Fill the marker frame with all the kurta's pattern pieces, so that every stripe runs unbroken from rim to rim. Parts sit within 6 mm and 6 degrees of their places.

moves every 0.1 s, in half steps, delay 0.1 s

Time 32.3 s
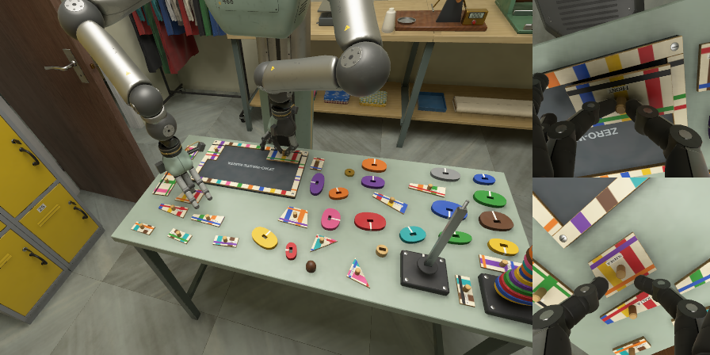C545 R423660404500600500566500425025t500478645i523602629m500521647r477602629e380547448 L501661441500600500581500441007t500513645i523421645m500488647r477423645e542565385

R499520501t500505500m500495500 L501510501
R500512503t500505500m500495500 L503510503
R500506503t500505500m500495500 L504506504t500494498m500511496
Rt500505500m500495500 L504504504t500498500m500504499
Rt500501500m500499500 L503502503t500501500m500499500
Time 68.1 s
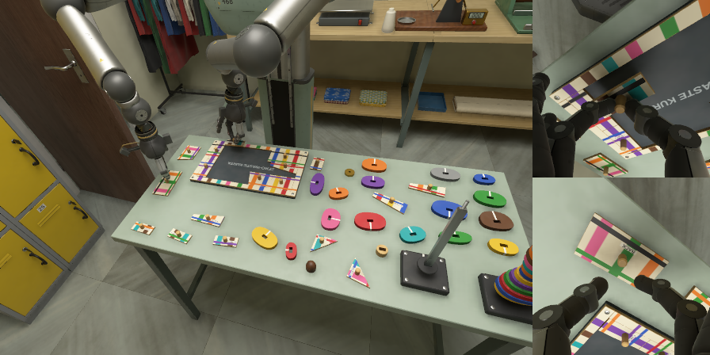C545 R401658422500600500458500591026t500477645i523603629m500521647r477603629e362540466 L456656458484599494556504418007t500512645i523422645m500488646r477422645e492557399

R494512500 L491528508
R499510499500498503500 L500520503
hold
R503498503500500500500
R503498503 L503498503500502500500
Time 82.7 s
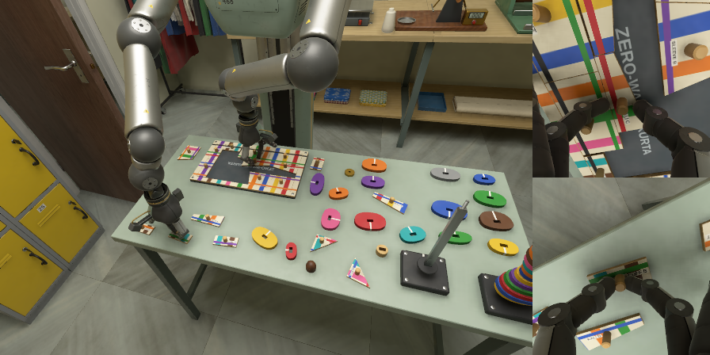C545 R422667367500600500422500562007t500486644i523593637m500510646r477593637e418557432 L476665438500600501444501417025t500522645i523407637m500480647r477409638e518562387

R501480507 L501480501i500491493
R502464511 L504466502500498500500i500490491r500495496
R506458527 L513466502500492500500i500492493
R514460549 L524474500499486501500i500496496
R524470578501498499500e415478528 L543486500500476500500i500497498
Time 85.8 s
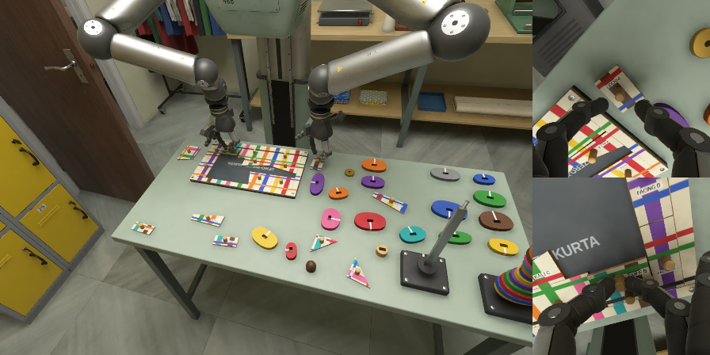C545 R451661452500600500415500552007t500486644i523585643m500510646r477585643e385559448 L530660433500600501544501410026t500523645i523397629m500479647r477398630e587556395

hold
hold
R500502503 L498512504t500497500m500503500
R500506503 L498524504t500495500m500505500
R500508503 L500526503
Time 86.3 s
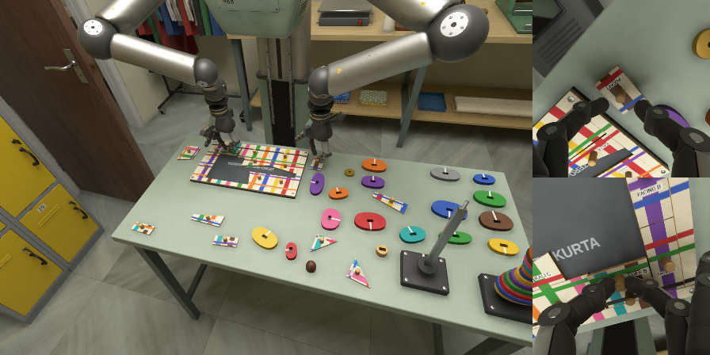C545 R451661452500600500415500552007t500486644i523585643m500510646r477585643e384559448 L529662433500600501544501410024t500522645i523397629m500480647r477398630e587557395

R500508503 L500522503t500495500m500505500
R500508503 L500514503t500495500m500505500
R500508506t500506498i500503498m500490496r500503498 Lm500505500
R500506506t500502499i500501499m500497499r500501499 Lt500496500m500505500
R500504506t500499500i500501500m500501500r500501500 Lt500496500m500505500
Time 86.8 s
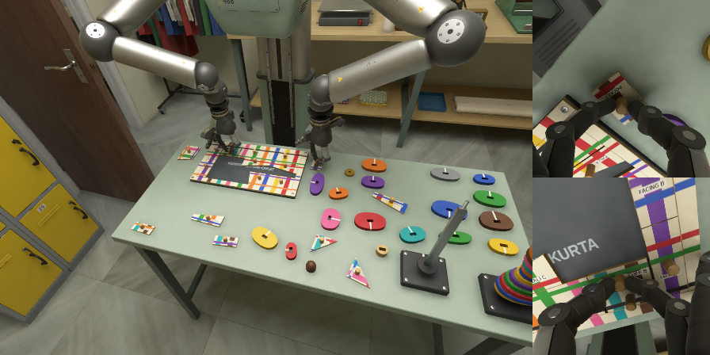C545 R451664452500600500415500552007t500486644i523585643m500510647r477585643e385561449 L530666433500600501544501410010t500516645i523397629m500487647r477398630e587559396

Lt500499500m500502499
Rt500499500i500502499m500501500r500502499 Lt500496498i500502502m500507497r500501501
Rt500499500 Lt500493497i500506505m500511495r500504503
Rt500497500i500502499m500504500r500502499 Lt500492496m500513494r500508506
Rt500492500i500507495m500508500r500507495 Lt500492497i500506505m500513494
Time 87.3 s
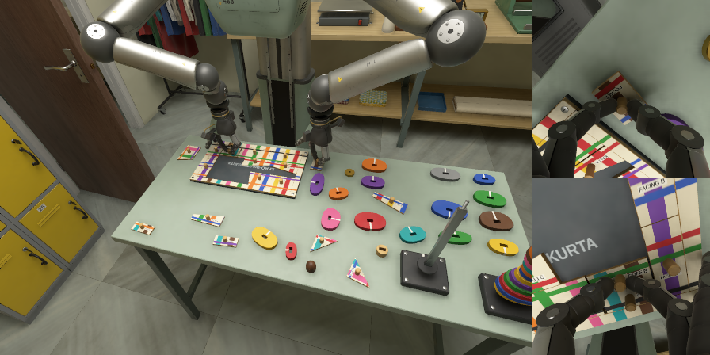C545 R451664453500600500415500552011t500484645i523585642m500512647r477585642e385561449 L530666433500600501544501410007t500514645i523400632m500489646r477401632e587559396

Rm500508500 Li500506505r500506505
Rt500495500i500511492r500511492 Li500506505r500507504
Rt500499500 Li500507505r500507504
R499496501i500508494r500508494 L499496501i500507504r500507504
R499482501i500508493r500508493 L497482503i500505503r500507504
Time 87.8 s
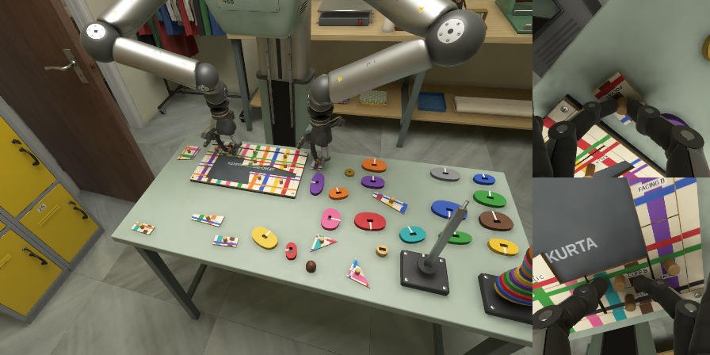C545 R451664453500600500415500552026t500477645i523595636m500521647r477595636e385561449 L530666433500600501544501410007t500514644i523409639m500489646r477412639e587559396

R496466498i500507494r500507494 L493466504i500505503r500507504
R485466484500504500500i500507494r500507494 L478458506i500506503r500507504
R471474464500510500500i500504496r500504496 L457460506499498499500
R448486436500516500500i500503498r500503498e463464519 L426468510i500504502r500504502e376510445
R431496414499520499500e460466525 L400482514i500504502e344514446
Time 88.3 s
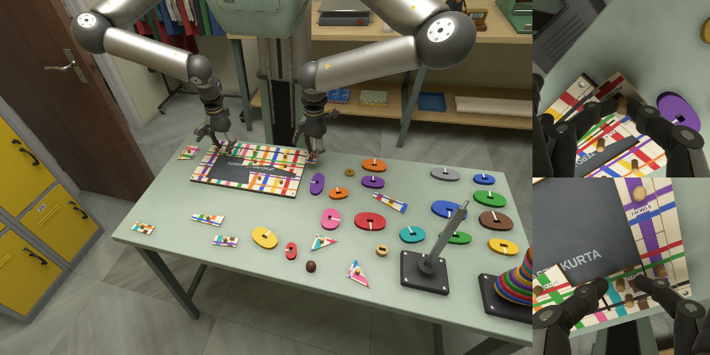C545 R447657447500600500417499556026t500477645i523601630m500521647r477601630e381556449 L523657434500600500544500410007t500514644i523418643m500489646r477420645e580558392

R422500403499522499500 L384490515500498500500e334508461
R419500400500524500500 L381496517e333494475
R422498401499524501500 L386498519500498500500e345484491
R424496399499524501500 L386498519500498500500e355478503
R424498399499524501500 L386498516500496500500e376482514
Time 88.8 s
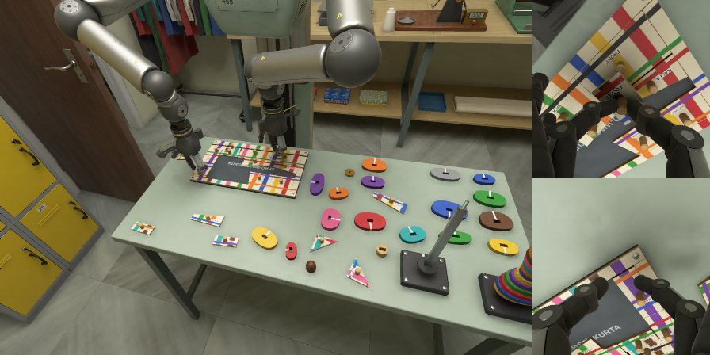C545 R426658420500600500432500573026t500477645i523602630m500521647r477602630e373549454 L492656438500600500546500411007t500514644i523421645m500489646r477422645e536558383

R422498398497524500500 L386498516e387478520
R424498399497522500500 L386498516501498501500e395472527
R423498402499522501500 L389498516e409484533
R426498405499522501500 L396498515e426500537
R430496410499522501500 L403500514500498500500e434504537
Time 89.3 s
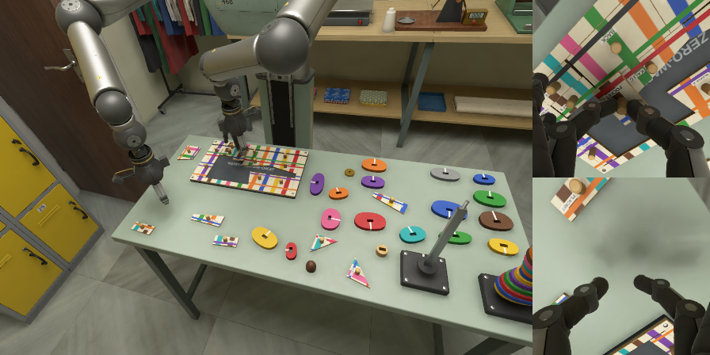C545 R404658392500600500449500586026t500477645i523601630m500521647r477602630e377547451 L461656442501600500547500412007t500514644i523421645m500489646r477422645e505553389

R443496425499518501500 L421504511
R455498441499514501500 L444510510500498503500
R470504460499510501500 L470520505
R487510479 L489528502
R496508493 L499520501
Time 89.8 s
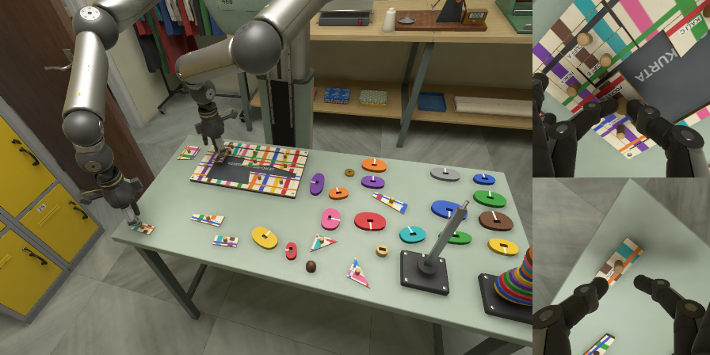C545 R392659376501600501461500592026t500477645i523601630m500521647r477602630e391551442 L445659444500600501549500413007t500514644i523421645m500489646r477422645e492555398

hold
R501498501
R503498503499502501500
R503498503
hold
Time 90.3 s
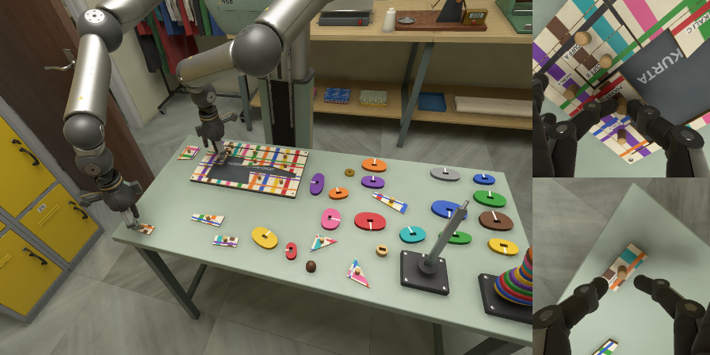C545 R391660375500600500462500592026t500477645i523601630m500521647r477602630e393552441 L444661444500600501549500413007t500514644i523421645m500489646r477422645e492557399

hold
hold
R504496504
R505496506
hold
hold
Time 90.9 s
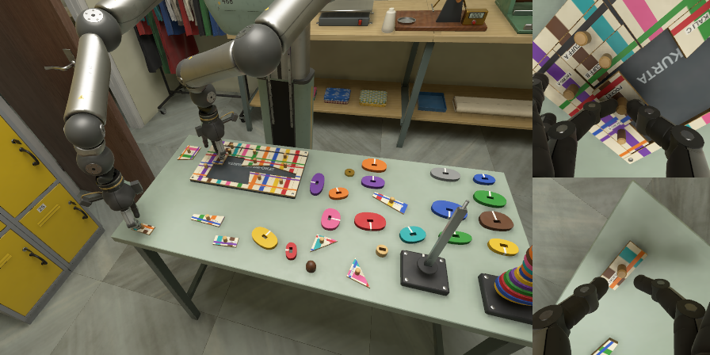C545 R392660375500600500462500592026t500477645i523601630m500521647r477602630e392552441 L444661444500600501549501413007t500514644i523421645m500489646r477422645e492557398

hold
R501512504t500503500m500496500 L501502501
R502524506500498500500t500505500m500494500 L501506501
R502526506 L501508501
R503520503t500504500m500494500 L503510503
R501512501t500504500m500494500 L501508504
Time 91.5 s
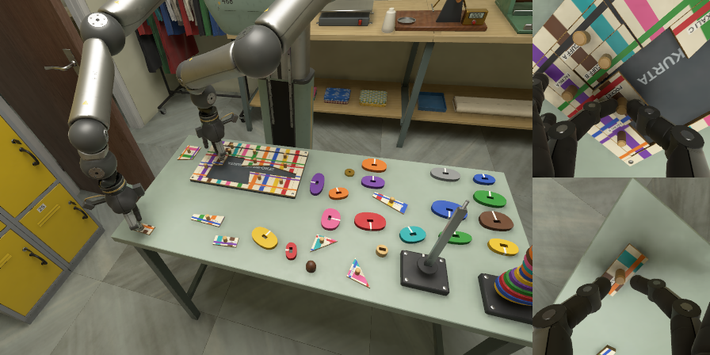C545 R391664375500600500461500592018t500481645i523601630m500516647r477602630e394555441 L444662444500600500549500413007t500514644i523421645m500489646r477422645e492558399

R503504503t500504500m500494499 L500506506t500494498i500501500m500509497
Rt500504500m500494499 L501504504t500498499m500503499
Rt500501500m500498499 L501502504t500501500i500499500m500499500
Rt500503499i500500499m500494498r500500499 Li500499500
Rt500506497i500497502m500489495r500497502 L500500503m500499500
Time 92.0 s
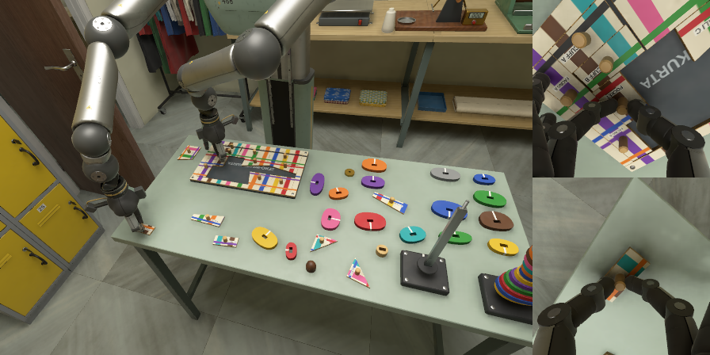C545 R391666375500600500461500592009t500484645i523601630m500511647r477602630e395556440 L444664444500600500549500413008t500515645i523422645m500489646r477422645e491559400

Rt500508497i500494505m500487494r500494505 Lt500500499m500498500
Ri500494505r500494505 Lt500502500m500497500
Rt500508497i500495503m500487495r500495503 Lt500507500i500492496m500492500r500492496
Ri500496503r500496503 Lt500509500i500487492m500492500r500486492
Lt500507500i500483489r500484491
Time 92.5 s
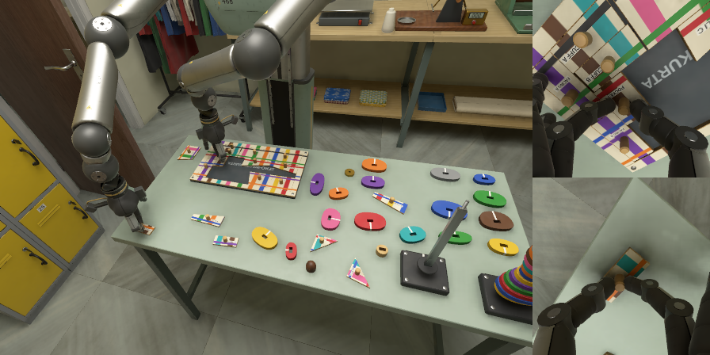C545 R391666375500600500461500592007t500485645i523592638m500510646r477592638e395556440 L444665445500600501549501413015t500519645i523420644m500485646r477421645e491559400

Ri500495503r500495503 Lt500502500i500485489r500487491
R503494503i500498501r500498501 L503496500t500499500i500489492r500489491
R504480504500502500500 L504482499i500493495m500499500r500495496
R505464506500506500500i500498501r500498501 L506466498r500492493
R511458512500516500500i500496502r500496502 L515468487500498500500i500499499
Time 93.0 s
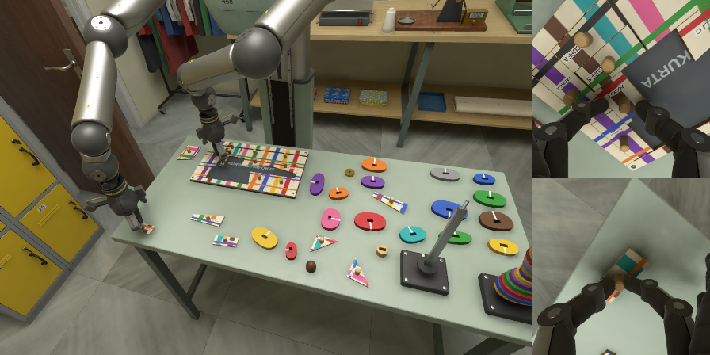C545 R392665375500600500462500592007t500485645i523588640m500510647r477588640e394555441 L444663445500600501549501413026t500523645i523399630m500479646r477404635e491558399

R520460520500530500500 L529476472i500499499r500496496
R532470533500550500500i500496502r500496502 L548488449500496500500r500497497e550476460
R544480541500568500500i500496502r500496502 L564496430500494500500r500497497e571478453
R551492545500578500500 L572498422500494500500r500497498
R553496547500582500500i500497501r500497501 L575500419500496500500i500498498
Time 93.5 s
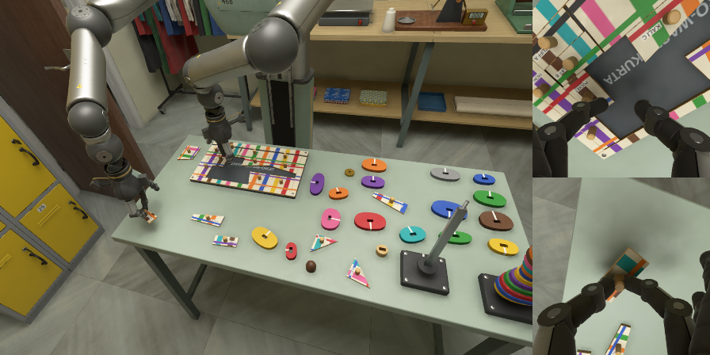C545 R398656382500600499498501600007t500485645i523583643m500509647r477583643e383551446 L453658434500600500551500414026t500523645i523399631m500479646r477400632e502552391

R551498548501584499500 L574500418500496500500
R551498548501586499500i500497501r500497501 L574500418500494500500
R551500548500584500500e492510512 L575500419499494499500e595480474
R550500547500584500500e493494504 L575500419499494499500i500497497e590476484
R550498547500586500500e496486498 L574498418500494500500e590476490
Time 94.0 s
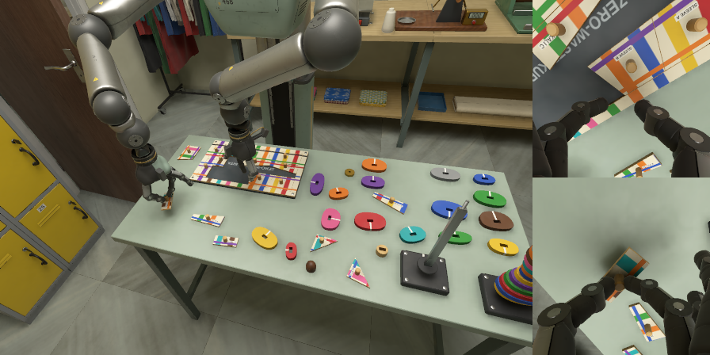C545 R411656394500600500568500573007t500485645i523578645m500509647r477579645e378557453 L473658412500600501555500417026t500523645i523399631m500479646r477398629e528548381

R550498547500586500500e499492499 L574498418500494500500e590480495
R550498547500584500500e500492497 L574498418500494500500e584482501
R550498547500584500500e503500497 L574500421500494500500e576482504
R550498547499584499500e506500495 L573500419
R550500547499584499500e507500493 L573498419499496499500
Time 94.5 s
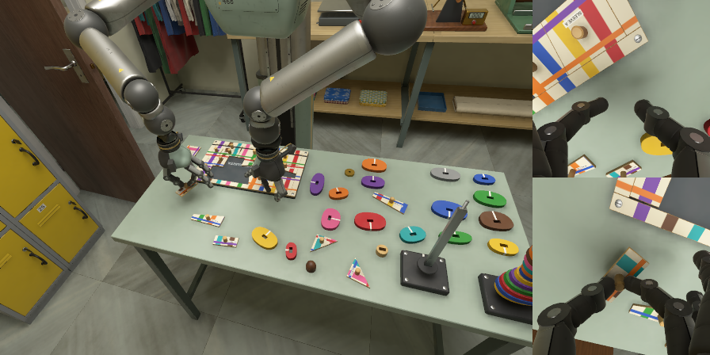C545 R424655406499600500600501504007t500485645i523578645m500509647r477578645e377555453 L493658389500600501560501420026t500523645i523399631m500479646r477398629e552542380

R548500548501584499500e511494488 L574498421499494499500
R547498547501584499500e514492485 L571498421499494501500
R547498547500582500500e515496487 L570498422500494500500e553508514
R544500544500576500500e515506490 L567498427500494500500
R535504536500560500500e516504488 L557500441499494499500
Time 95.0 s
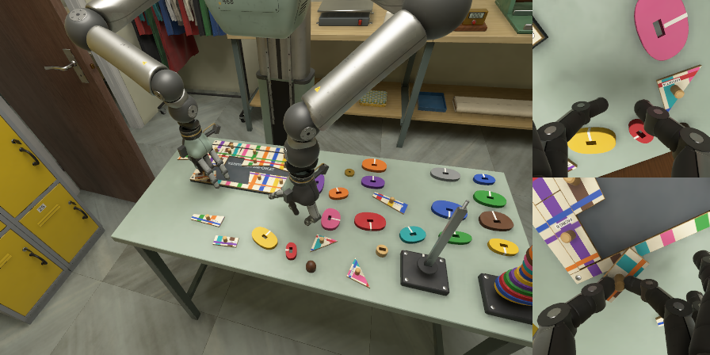C545 R438655418500600500574500433007t500485645i523578645m500509647r477578645e379553450 L512658367500600501564501423026t500523645i523399631m500479646r477398629e568540383

R523510525500542500500e515502490 L541500456
R510522515500526500500e512512495 L524506470
R504530507500512500500e510522499 L514512485
R501520504e506514500 L506508495
hold
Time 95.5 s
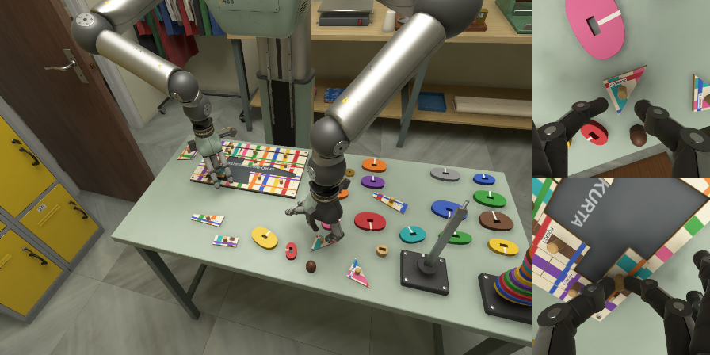C545 R444660423500600500546501411007t500485645i523578645m500509647r477578645e383556448 L523660356500600501565500424026t500523645i523399631m500479646r477398629e572541385

R500498503499500499500
hold
L498498504
hold
hold
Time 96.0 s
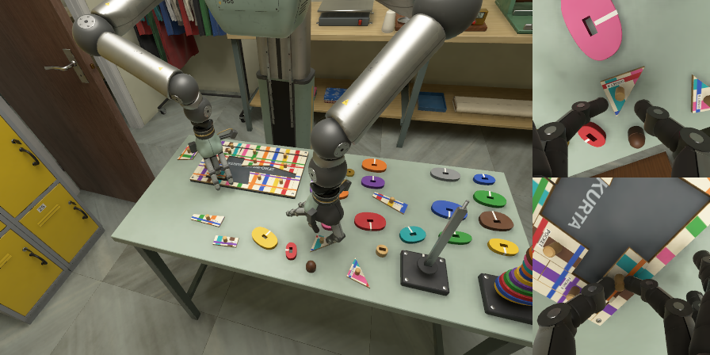C545 R444661423500600500545500411007t500485645i523578645m500509647r477578645e383557449 L523661355500600500566500424026t500523645i523399631m500479646r477398629e572541385

R499500501
R496500501 L497498503
hold
L498498504500498500500
hold
hold
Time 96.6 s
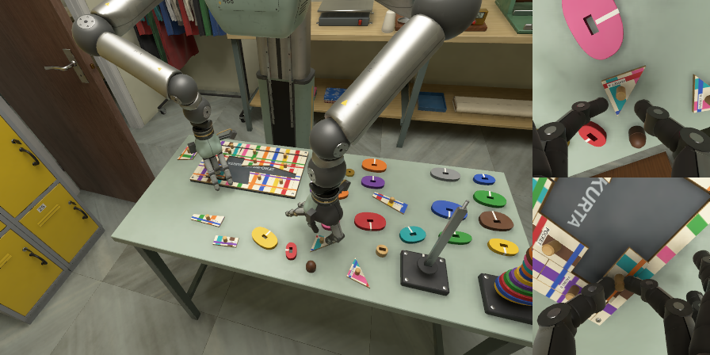C545 R443661423500600500546500411007t500485645i523578645m500509647r477578645e382557449 L522661355500600500566500425026t500523645i523399631m500479646r477398629e572541385

R500502503 L498510504t500497500i500498498m500503500
R499504501 L500524506t500495500m500505500
R499508501500502500500 L498526504
R499510501 L499520501t500495500m500505500
R496510501 L500512503t500495500m500505500
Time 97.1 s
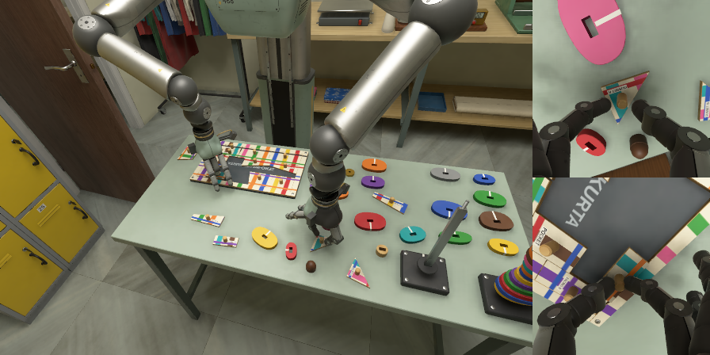C545 R443662423500600500545500411007t500485645i523578645m500509647r477578645e383557449 L522665356500600501566500425019t500519645i523400631m500483647r477398629e571544385

R494506500t500506497m500491496 L500504503t500495500m500505500
R496504501t500502499m500497499 Lt500495500m500505500
R496502501t500499500m500501500 Lt500495500m500505500
Lt500499500m500503499
Rt500499500m500501500 Lt500496498i500499499m500508496r500503502
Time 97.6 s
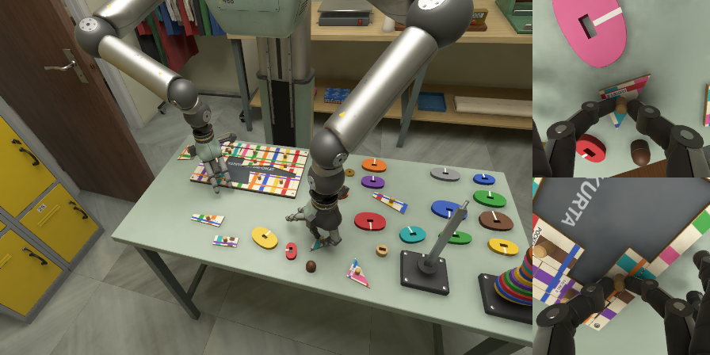C545 R443664423500600500545500411008t500484644i523578645m500510647r477578645e383558449 L522667356500600500566500425009t500514645i523400632m500488647r477398629e570545385

Rt500499500m500501500 Lt500493496i500503502m500512494r500506505
Rt500497500m500503500 Lt500492496i500506505m500512494r500506505
Rt500492500i500508496m500508500r500508496 Lt500491497i500506505m500512495r500506505
Ri500516491m500509500r500516491 Lt500492497i500504503r500506505
Rt500495500i500517490r500517490 Li500504503r500507505
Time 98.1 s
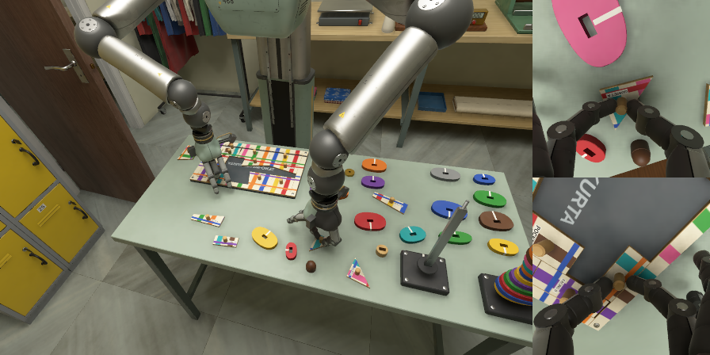C545 R442664423500600500545500411016t500481645i523579644m500514647r477579644e383558449 L522667356500600500566500425007t500513644i523406637m500489646r477404635e570545385

Rt500499500i500515490r500515490 Lr500507504
R500496503i500510492r500510492 L500494503m500513495r500507504
R500482503i500507495r500507495 L498480504r500507504
R496468504 L495464507i500501501r500507504
R487466512500498500500 L486456520500498500500
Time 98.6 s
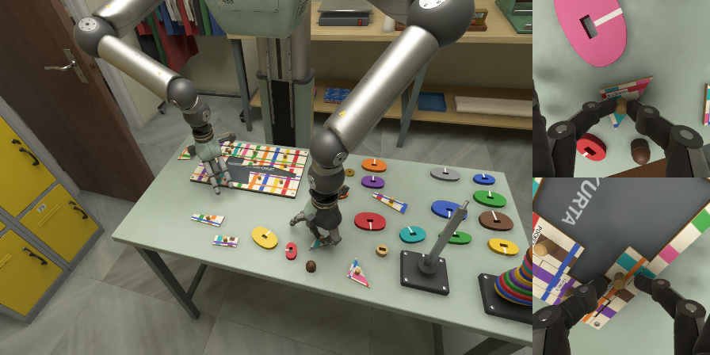C545 R442663423500600500545500411027t500477645i523600631m500521647r477600631e382558449 L522666356500600500566500425007t500513644i523410640m500489646r477414641e571544385

R477474523500496500500i500501499r500501499 L469458541500496500500r500505502
R461486535500492500500 L447468566500496500500
R446496545500490500500e454486538 L430480589500494500500r500503501
R440500550500488500500e448484547 L422490602500494500500
R439498552500488500500 L419494602500494500500
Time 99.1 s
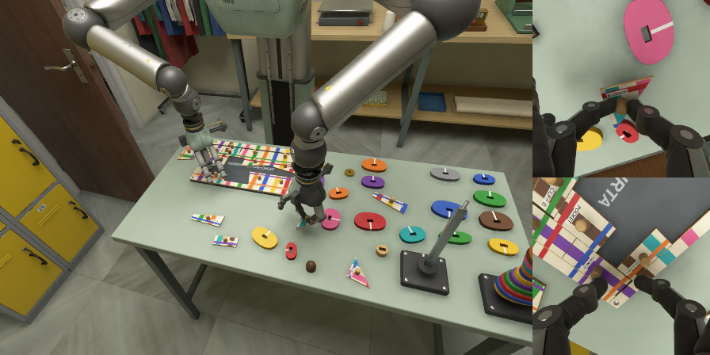C545 R434657429500600500550500413027t500477645i523602629m500521647r477602629e374553456 L512657370500600500569500427007t500513644i523411640m500489646r477421645e570541384

R440498550500490500500 L419498602500494500500e426516483
R442500552500490500500 L419498604500494500500e416516484
R440498553500488500500 L420498606501494499500e407524489
R440498553500488500500 L422498605503492500500e400526496
R440498553500488500500 L419500607501492501500
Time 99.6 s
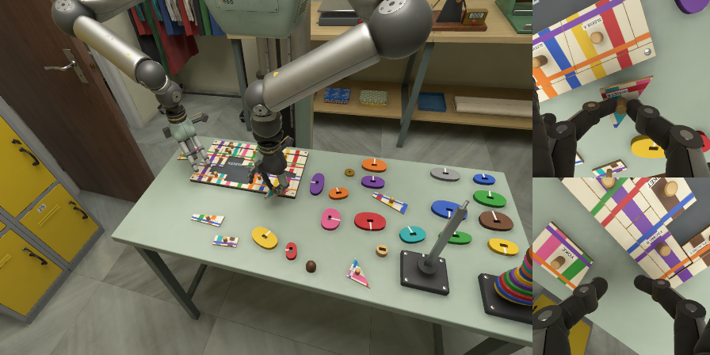C545 R418657443500600499559500419027t500477645i523602629m500521647r477602629e360550472 L490656397500600500573500431007t500513644i523411640m500489646r477422645e551546380

R442500552500488500500 L420498603499494501500
R440498550500490500500 L419498604500494500500
R442498552501490501500 L422498602500494500500
R445498549500488500500 L425498599500494500500e383514534
R449498545500490500500 L430498592501494501500e381492541
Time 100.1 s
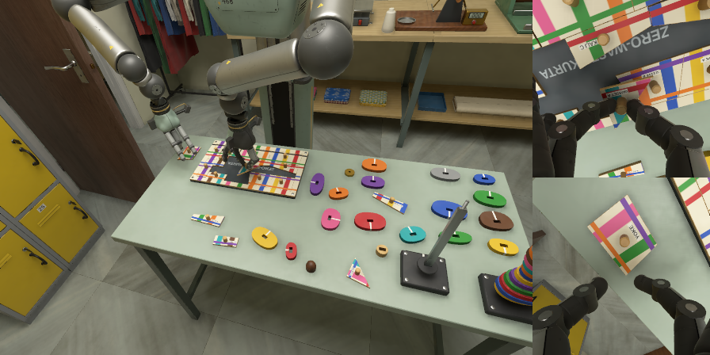C545 R401657457500600500567500426027t500477645i523602629m500521647r477602629e351546494 L468656425500600500577500436007t500513644i523411640m500489646r477422645e520554384

R458500540500492500500 L445506573501494501500e410500540
R468500531501492501500 L463514552e441512533
R481498517 L481524530e470524524
R491496508500498500500 L495528512e489526515
L501520501e498516507
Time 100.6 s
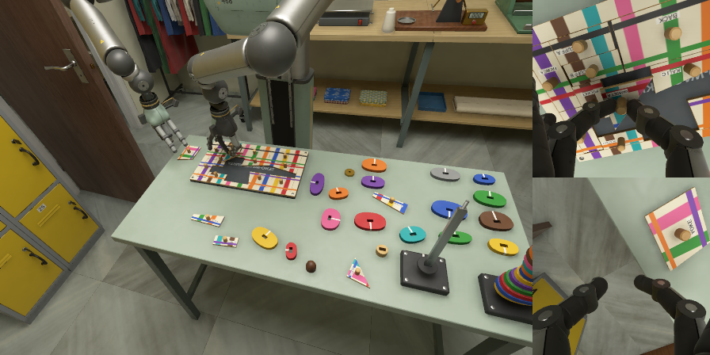C545 R390657466500600500573500431027t500477645i523602629m500521647r477602629e348544510 L454659443500600500579500439007t500513644i523411640m500489646r477422645e499556393

R501498501 Le497502503
hold
hold
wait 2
L504498499500498500500
R506498500 L507498499
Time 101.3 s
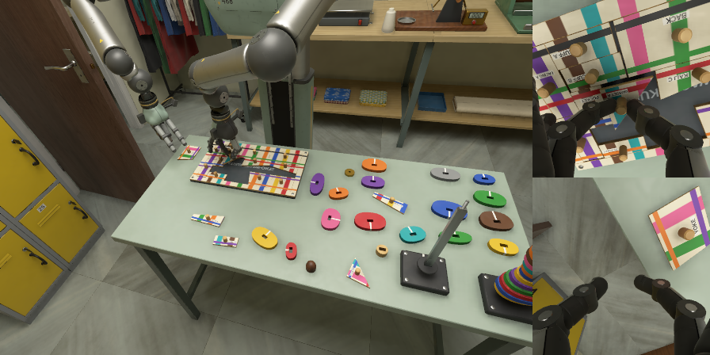C545 R389657466500600500573500432027t500477645i523602629m500521647r477602629e348543512 L454662443500600501579501439007t500513644i523411640m500489646r477422645e499558394

hold
R503498500
hold
hold
L503502500
L503506500
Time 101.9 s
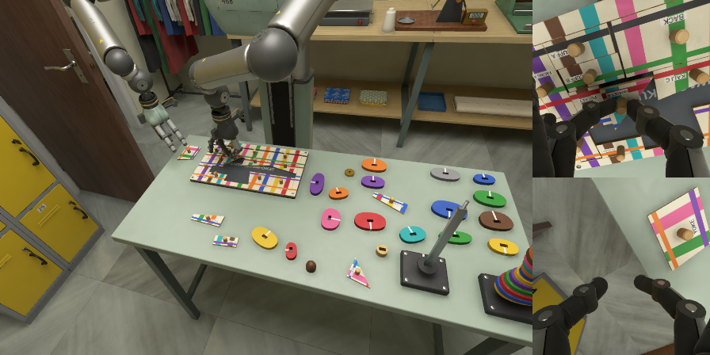C545 R390657466500600500573500432027t500477645i523602629m500521647r477602629e348543512 L455662443500600501580500440007t500513644i523411640m500489646r477422645e499558394

L503508500
L501510501
L498508504
L498506507t500494498m500510496
L500504506t500498499m500503499
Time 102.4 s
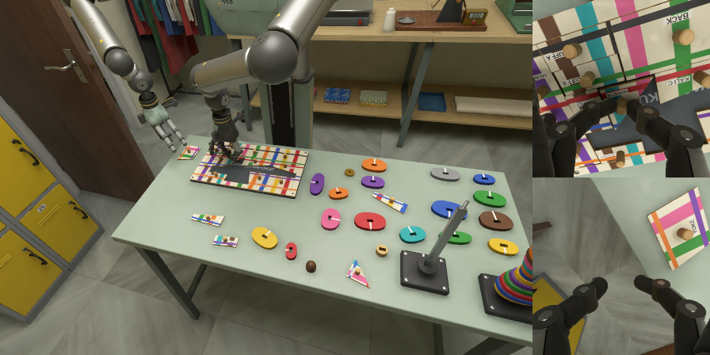C545 R390657466500600500573500432027t500477645i523602629m500521647r477602629e348543512 L454664443500600501580500440007t500513644i523411640m500489646r477422645e499560394

L501502504t500501500m500499500
hold
Lt500501500m500499500
Lm500499500
Lt500503500m500497500
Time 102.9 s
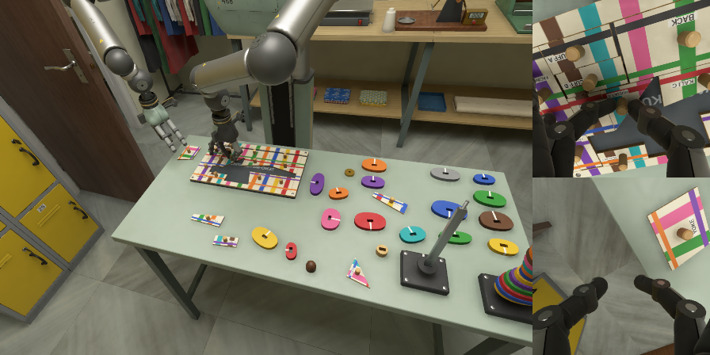C545 R390657466500600500573500432027t500477645i523602629m500521647r477602629e348543512 L454665444500600501580500440010t500515645i523411640m500487647r477422645e499561395

Lt500507500i500495497m500493500r500492496
L503500500t500509500i500493495m500492500r500484491
Lt500506500r500483490
Lt500502500m500497500r500485490
R506498500 L503490500i500496496r500490493
